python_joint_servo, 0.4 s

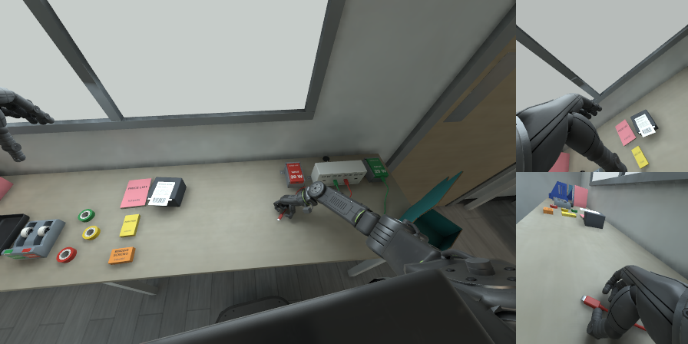R joints 25 31 -46 54 100 -48 -54, 460 -190 12, -28 32 -90, 75 67 0, 16, tips 15 20 90, 14 59 91, 5 37 63, -8 34 56, -18 33 50. L joints 153 75 -132 119 88 -73 42, 467 326 540, 0 0 -100, -100 0 0, 81, tips 13 10 103, 18 -89 104, 3 -90 105, -11 -90 102, -24 -88 86. Torso joints 859. Base. Head -12 52. Camera 127 -15 772, 60 -13 -79, -21 -98 0
right.servo_j([0.431, 0.547, -0.804, 0.940, 1.738, -0.833, -0.935])
right.gripper.move(0.016)
right.move_thumb(0.015, 0.020, 0.090)
right.move_index(0.014, 0.059, 0.091)
right.move_middle(0.005, 0.037, 0.063)
right.move_ring(-0.008, 0.034, 0.056)
right.move_little(-0.018, 0.033, 0.050)
left.servo_j([2.674, 1.305, -2.296, 2.070, 1.539, -1.268, 0.727])
left.gripper.move(0.081)
left.move_thumb(0.013, 0.010, 0.103)
left.move_index(0.018, -0.089, 0.104)
left.move_middle(0.003, -0.090, 0.105)
left.move_ring(-0.011, -0.090, 0.102)
left.move_little(-0.024, -0.088, 0.086)
torso.move(0.859)
base.move(0.000, 0.000, 0.000)
head.move(-0.208, 0.908)

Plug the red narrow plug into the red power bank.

right.servo_j([0.402, 0.544, -0.802, 0.959, 1.728, -0.790, -0.923])
right.gripper.move(0.015)
right.move_thumb(0.015, 0.019, 0.090)
right.move_little(-0.017, 0.033, 0.050)
head.move(-0.210, 0.909)
